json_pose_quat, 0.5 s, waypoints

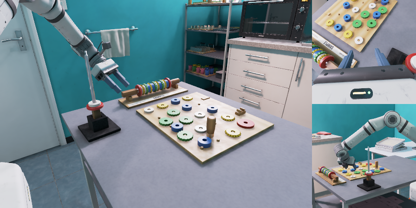R 551 380 120, 41 -57 -71, -81 -58 0, 61. Base. Camera 227 -328 389, 51 75 -42, 81 -58 -4
{"arm": {"position": [0.551, 0.380, 0.120], "rotation": [0.175, 0.822, -0.424, 0.339], "gripper": 0.061}, "base": [0.000, 0.000, 0.000]}

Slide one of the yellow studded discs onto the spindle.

{"arm": {"position": [0.739, 0.333, 0.083], "rotation": [0.094, 0.894, -0.232, 0.371]}}
